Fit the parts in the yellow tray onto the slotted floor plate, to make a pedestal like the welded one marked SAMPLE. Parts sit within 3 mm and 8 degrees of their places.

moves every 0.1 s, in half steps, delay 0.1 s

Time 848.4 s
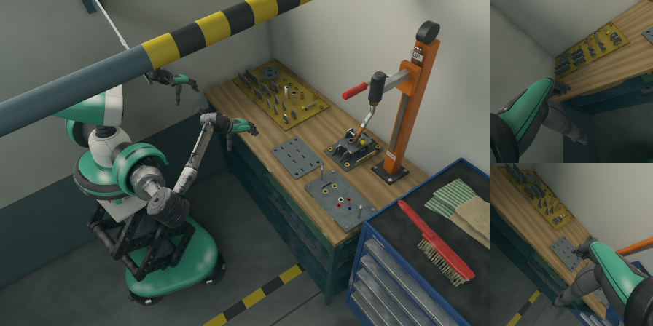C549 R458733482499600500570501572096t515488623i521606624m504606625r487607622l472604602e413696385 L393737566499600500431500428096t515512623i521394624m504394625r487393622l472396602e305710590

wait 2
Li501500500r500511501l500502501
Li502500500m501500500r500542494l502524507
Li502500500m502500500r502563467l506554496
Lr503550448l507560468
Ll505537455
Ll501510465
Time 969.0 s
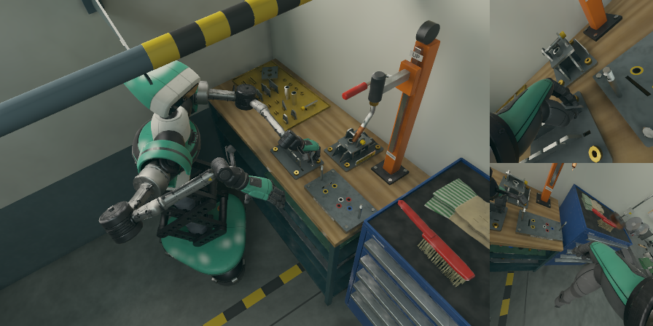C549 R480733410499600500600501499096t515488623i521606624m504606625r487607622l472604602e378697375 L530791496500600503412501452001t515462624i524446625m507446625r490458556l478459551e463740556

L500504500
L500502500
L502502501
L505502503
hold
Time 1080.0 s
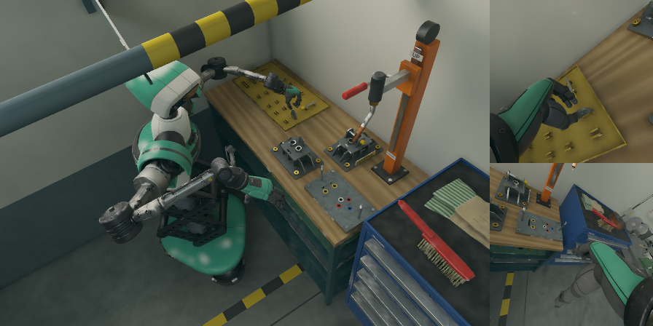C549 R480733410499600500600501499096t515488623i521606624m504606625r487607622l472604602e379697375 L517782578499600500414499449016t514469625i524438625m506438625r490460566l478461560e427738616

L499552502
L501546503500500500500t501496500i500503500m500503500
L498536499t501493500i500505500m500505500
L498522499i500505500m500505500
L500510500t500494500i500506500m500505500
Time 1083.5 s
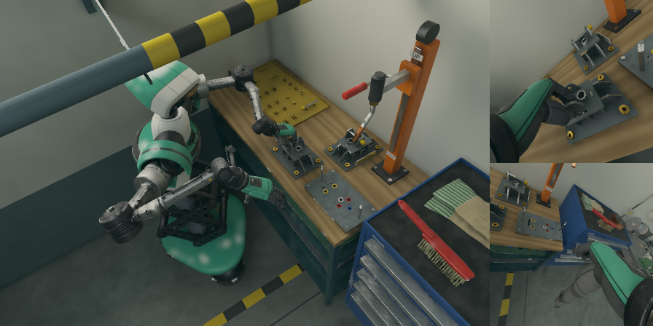C549 R480733410499600500600501499096t515488623i521606624m504606625r487607622l472604602e379697375 L506775508502600507415505448001t515460624i524444626m506444625r490458556l478459551e463726573

hold
hold
hold
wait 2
L498500499501504498500
L494502499501508498500
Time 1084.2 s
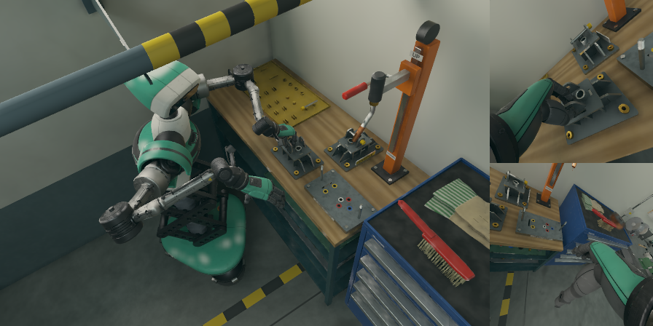C549 R480733410499600500600501499096t515488623i521606624m504606625r487607622l472604602e378697375 L506776508502600507414506449001t515460624i524444626m506444625r490458556l478459551e463725574

L494504499500508500500
L496506498502504501500
L498506499
L500504500502500501500
L502504501
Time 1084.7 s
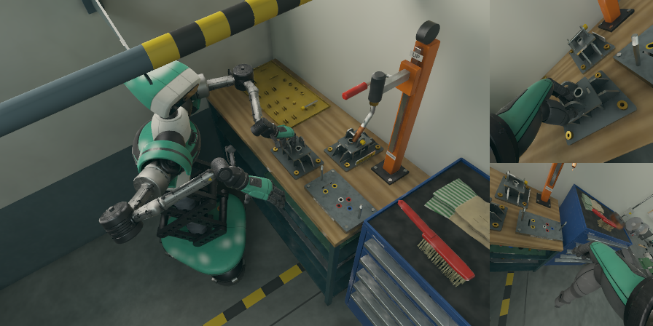C549 R480733410499600500600501499096t515488623i521606624m504606625r487607622l472604602e379697375 L505777508502600508413506452001t515460624i524444626m506444625r490458556l478459551e462726574

L502502501
L504500502
L505502503
L504502502498500499500
L500502500
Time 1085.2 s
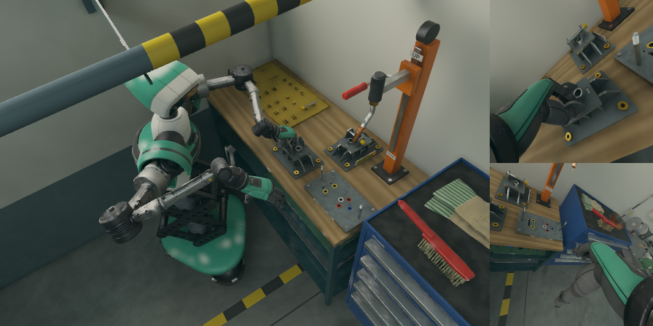C549 R480733410499600500600501499096t515488623i521606624m504606625r487607622l472604602e378697375 L506778508502600508412506452001t515460624i524444626m506444625r490458556l478459551e462726574

L498502499495500497500
L496502498493500496500
L496502500492500494500
L496504503492500494500
L496504503495500497500
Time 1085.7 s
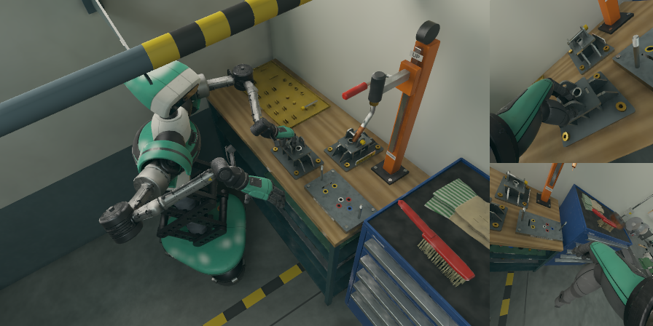C549 R480733410499600500600501499096t515488623i521606624m504606625r487607622l472604602e379697375 L506779508507600502413507452001t515460624i524444626m506444625r490458556l478459551e461728577

L498504504
L499504502
hold
Lt502482493i498512495r500499499l500499500
hold
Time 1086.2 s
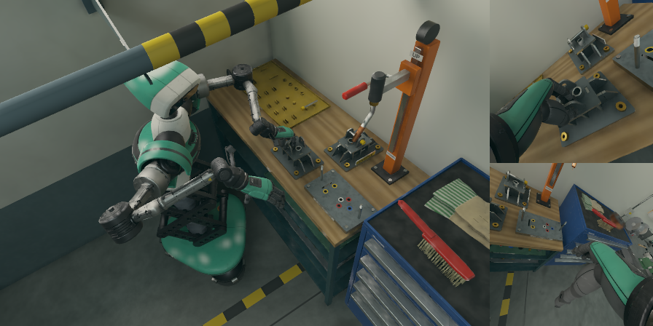C549 R480733410499600500600501499096t515488623i521606624m504606625r487607622l472604602e378697375 L505779508507600501413506451001t515460624i524444626m506444625r490458556l478458551e461728578

hold
Lt501491497i498506498m500505498
Lt500499500i499500500m500500501r500501500l500501500
Lt500501500i500499500m500499500
Lt500501500i500498500m500498500
Lt500502499i500498499m500498499
Li500497500m500497500
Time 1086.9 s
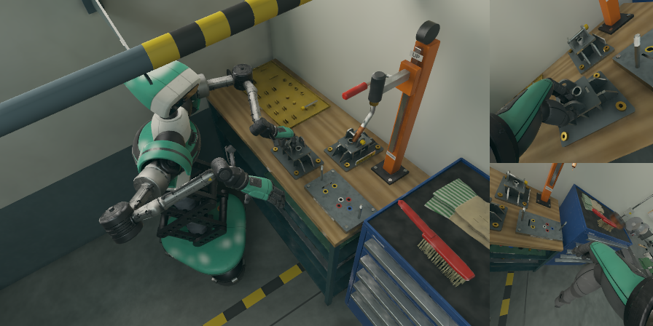C549 R480733410499600500600501499096t515488623i521606624m504606625r487607622l472604602e379697375 L505780508506600501413506451005t515463624i524442625m506442625r490458556l477459551e461728578

Lt500503500i500497500
Lr500501502l501500501
L500488500t500503501r500501503l501501503
L500470500t500502500r500501507l501503504
L500454500l501502505e501476503
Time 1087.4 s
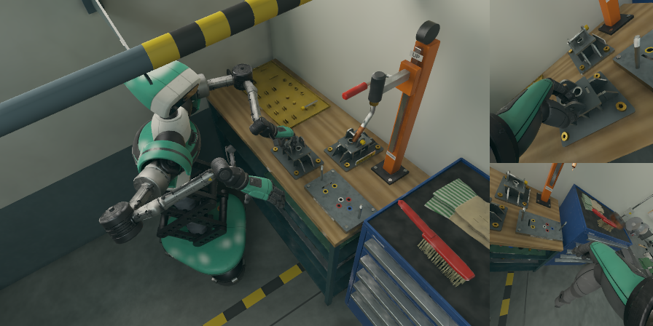C549 R480733410499600500600501499096t515488623i521606624m504606625r487607622l472604602e379697375 L505777508507600501413506451012t515466624i524439625m506440625r490459559l478460553e461727578

L498442499l500500504e502470501
L498444499r500500502l501500503e501474498
L500458500r500500502e500482500
L500476500r500500502l500500502
L500490500r500500502
